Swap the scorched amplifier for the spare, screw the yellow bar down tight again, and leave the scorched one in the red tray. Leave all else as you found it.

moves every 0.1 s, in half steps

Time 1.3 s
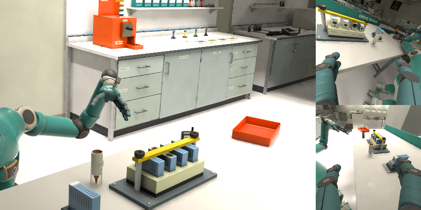C518 R389619525581535547553489416126t500425646i512574647m488574647e359658456 L465638647510534407409466477126t500575645i512426647m488426647e426684710

hold
R498494501 L500494500
R496480500e508480502 L498478501499500498500e490474510
R496464500499500498500e514464504 L496460500e481454515
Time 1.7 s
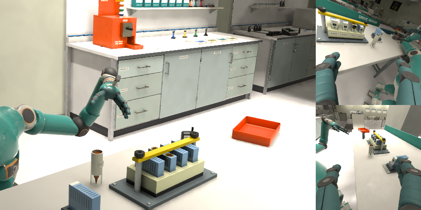C518 R388615525581534547553488416126t500425646i512574647m488574647e359656456 L464634647511534406408467478126t500575645i512426647m488426647e426682711

R496452500e509454504 L496448502501500497500e482440512
R496446502499500498500e502448504 L496442502e485436510
R496446502e500450504 L496444500e486438508
R496452500e500458504 L497452499499500498500e484446504
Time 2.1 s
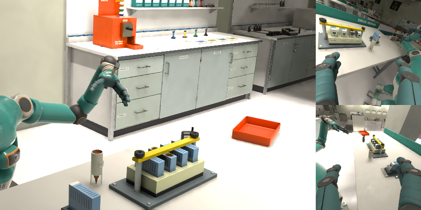C518 R387604525582534547553487416126t500425646i512574647m488574647e360644457 L463621647511534406408468478126t500575645i512426647m488426647e422668713

R497458499502500499500e499464507 L500458500e481450503
R500462500e499470507 L501462502e480452502
R502464499e500470509 L501466502e479452503
R504470500e500476512 L504474500501498502500e476454502
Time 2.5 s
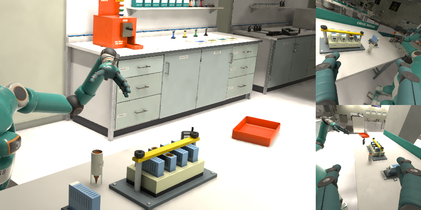C518 R387595525582533547553488416126t500425646i512574647m488574647e360637459 L463613648511533406408468478126t500575645i512426647m488426647e418657714

R509484500499500503500e501492515 L508490498502498504500e473464501
R511498499500500504500 L508506498500500504500e480482502
R508506498 L506512499
L504508500501500502500
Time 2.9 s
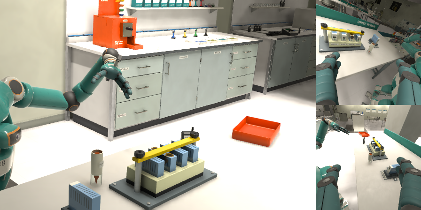C518 R389595525581535548554489416126t500425646i512574647m488574647e361637461 L465614647510534406409465478126t500575645i512426647m488426647e414653714

L498492501
hold
hold
R500498500 B501502498
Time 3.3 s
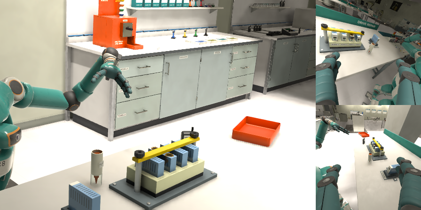C518 R388594525581535547554489416126t500425646i512574647m488574647e361637461 L465613647510534407409466478126t500575645i512426647m488426647e415652714

B503505495
B504509492
B506512490
B508515487
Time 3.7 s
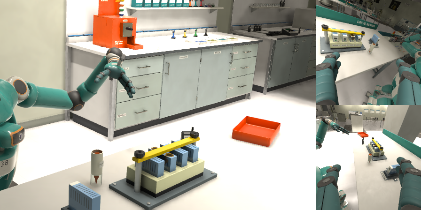C518 R389594527582535546552489415126t500425646i512574647m488574647e360637464 L468613647508534406408466479126t500575645i512426647m488426647e419652716

B510519484
B511522481
B512524478
B514526476
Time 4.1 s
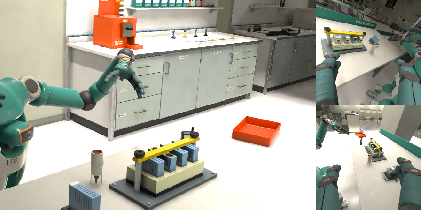C518 R392594533585535540546489412126t500425646i512574647m488574647e359637471 L478613649502534406407466486126t500575645i512426647m488426647e432652719

B515529474
B516531472
B518533470
B519535469
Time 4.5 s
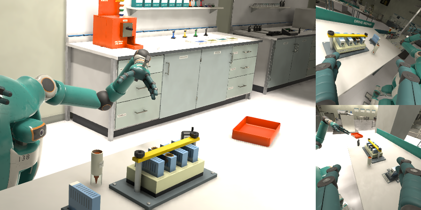C518 R396594542588535533538489408126t500425646i512574647m488574647e357637482 L492613649494534406406466494126t500575645i512426647m488426647e452652723

B519536468
B519537467
B520537466
B521538465
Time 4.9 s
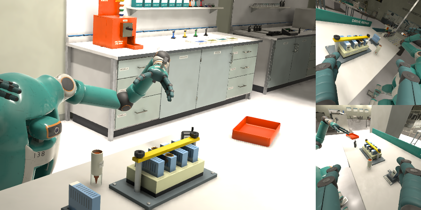C518 R401594551591535523529489405126t500425646i512574647m488574647e357637495 L508613647484534407406466503126t500575645i512426647m488426647e475652725

B521538465
B520538466
B520538466
B520537466
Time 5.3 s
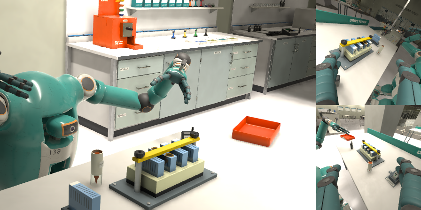C518 R408594559593535514519489402126t500425646i512574647m488574647e358637508 L525613644475534409407466513126t500575645i512426647m488426647e500652725

B519536468
B518535469
B517533470
B517531472
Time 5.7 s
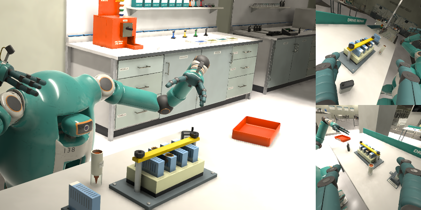C518 R415594566594535505509489401126t500425646i512574647m488574647e361637521 L539613640466534412409466522126t500575645i512426647m488426647e523652723

B516529474
B514527476
B512524478
B511521481
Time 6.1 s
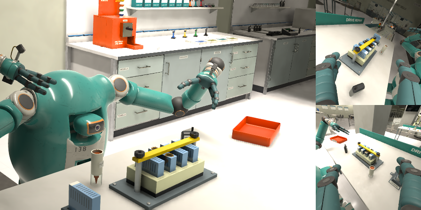C518 R421594571594535498502489401126t500425646i512574647m488574647e363636530 L550613636460534415410466528126t500575645i512426647m488426647e540652719

B509518484
B508516486
B506513489
B505509492
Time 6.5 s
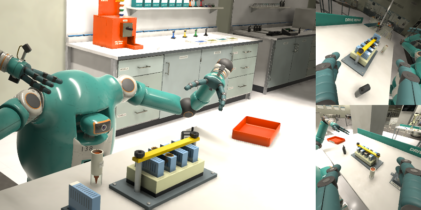C518 R424594574594535495498489401126t500425646i512574647m488574647e365636535 L556613633457534416412466532126t500575645i512426647m488426647e550652717

B503505495
hold
hold
hold
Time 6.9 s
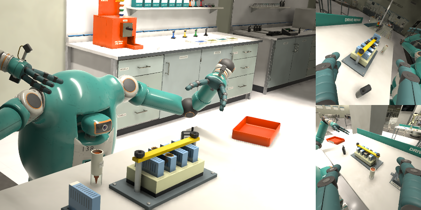C518 R424594574594535494498489401126t500425646i512574647m488574647e365636536 L556613633456534417412466532126t500575645i512426647m488426647e552652716

hold
hold
hold
hold
R508504498511504499500t500504500i500496500m500496500e483508507 L498502496503500501500t500496500i500504500m500504500
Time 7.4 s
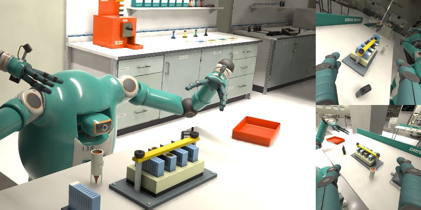C518 R424594574594535494498489401126t500425646i512574647m488574647e365636536 L556613633456534417412466532126t500575645i512426647m488426647e552652716

R519508494526510497500t500512500i500488500m500488500e469514514 L499504494506498503500t500488500i500512500m500512500
R528512489540516499500e473516513 L497504490511496503500t500488500i500512500m500512500
R536516487551520497500t500510499i500489499m500489499e482516510 L495504487514494504500t500490500i500511500m500511500
R542518486559522495500t500507499i500490499m500490499 L493508483516494505500t500493500i500511500m500511500
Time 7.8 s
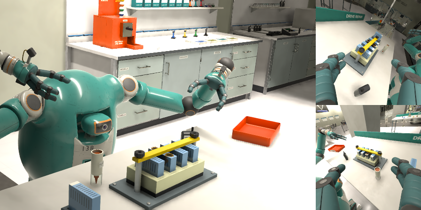C518 R429596572593535494489511401109t500436646i512562647m488562647e360639539 L555614631457538418412463528109t500564646i512438647m488438647e552649716

R544520485562522496500t500506500i500489500m500489500 L495508482519494506500t500494500i500511500m500511500
R543518483560522497500t500506500i500488500m500488500 L495504482518494504500t500494500i500511500m500511500
R543518483560524497500t500506500i500487500m500487500 L493506483518494504500t500494500i500511500m500511500
R542518486560524497500t500508500i500488500m500488500 L492508481518494504500t500493500i500511500m500511500
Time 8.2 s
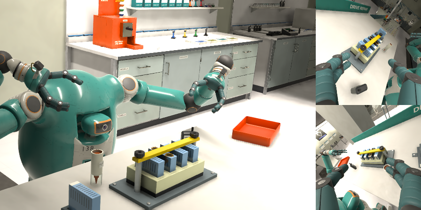C518 R440601568593536494473558423086t500445645i512547647m488547647e357642540 L554616627460549423412455518087t500555646i512452647m488452647e554644715

R542518486561524499500t500508500i500489500m500489500 L494506481520492503500t500492500i500511500m500511500
R544518485560524502500t500509500i500495500m500495500 L495506482520492503500t500491500i500505500m500505500
R544518485560524502500t500509500i500496500m500496500 L493506483519492501500t500491500i500505500m500505500
R544518485558526502500t500509500 L492506481519492501500t500491500
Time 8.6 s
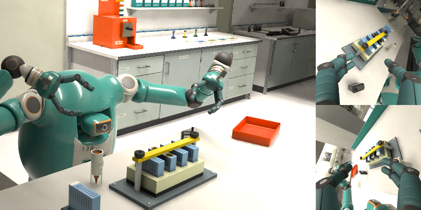C518 R450605565592539494462585463067t500455646i512538647m488538647e355638541 L552618623463559428413452506068t500546646i512461647m488461647e556638712

R542518484557526505500t500498500 L494506481519492501500t500492500i500503500m500503500
R542516484557528505500t500507499i500491499m500491499 L494504481519492501500t500494499i500508499m500508499
R543516483557528508500t500503500i500499500m500499500 L492504481521492500500t500498500i500501500m500501500
R542518486555528509500t500505500 L492506481520492498500t500499500
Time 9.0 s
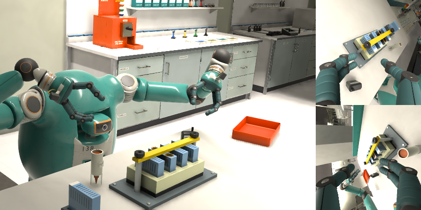C518 R460609561589546494455589510055t500460645i512533646m488533646e353627542 L551619619466569436413451493055t500538646i512466646m488466646e557632706

R542518486553530510500t500502500e502432504 L494506481520492498500
R542516484552530513500e524444494 L494506481520492498500
R542514484551532513500t500501500e547464481 L494504481519492497500
R540516485547532515500 L493504479519492497500
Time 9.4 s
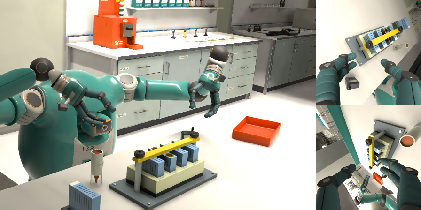C518 R469612558583555494455572553057t500462645i512536647m488536647e358616540 L550620615471578445413455481057t500538646i512464647m488464647e558627700

R541518487545532519500 L491504480520490496500e500464470
R541518487541532521500 L494504481520490496500e499458478
R539514488539534522500 L495504482520492496500e497462474
R536514487536534524500 L494504481519492497500e495464471
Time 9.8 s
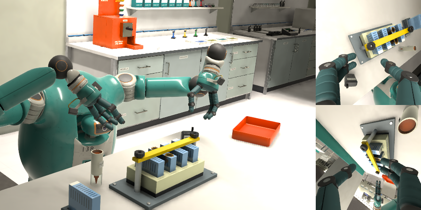C518 R477616555572569496463544582056t500463645i512536647m488536647e375615534 L548622611477587457414461468057t500538646i512464647m488464647e557619693

R536512487531534524500 L491504480518490495500e494460472
R534514488528534526500 L491506480519490494500e491460471
R533514489524532528500e572474499 L491504480521492493500e488458470
R531512490522532529500e571472505 L494502481519492492500e487458468
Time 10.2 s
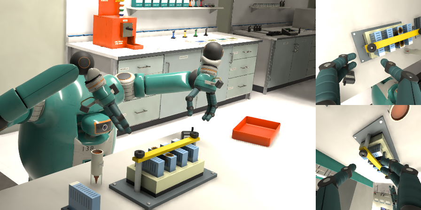C518 R484619553556583496479518596056t500463645i512536647m488536647e392611533 L547622606483594469415471457057t500538646i512464647m488464647e555610687

R531512490519532531500e575476507 L493506479519490492500e486462466
R531508490514530531500 L493504479519490492500e484460463
R529512491513528532500 L494506481521490493500e482462462
R526512493511526533500e566466521 L492504481520492491500e479462461
